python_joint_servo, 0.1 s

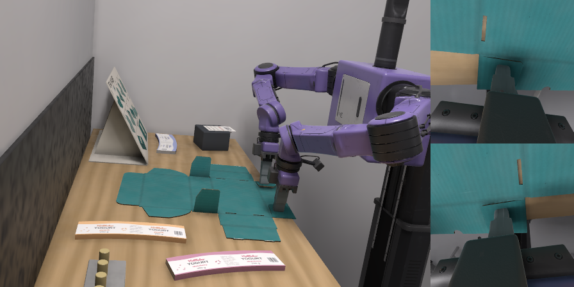R joints 84 47 74 131 -84 -79 111, 334 -78 20, 1 18 -98, -3 -98 -18, 0. L joints 86 60 71 134 -83 -77 95, 340 139 20, 0 -19 -98, -3 -98 19, 0. Torso joints 781. Base. Camera 718 1364 507, -14 -96 -25, -99 12 11
right.servo_j([1.464, 0.821, 1.289, 2.292, -1.471, -1.382, 1.936])
right.gripper.move(0.000)
left.servo_j([1.504, 1.049, 1.242, 2.339, -1.441, -1.346, 1.665])
left.gripper.move(0.000)
torso.move(0.781)
base.move(0.000, 0.000, 0.000)

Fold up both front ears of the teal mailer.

right.servo_j([1.488, 0.891, 1.315, 2.338, -1.436, -1.361, 1.891])
left.servo_j([1.523, 1.126, 1.279, 2.374, -1.377, -1.342, 1.601])
torso.move(0.780)
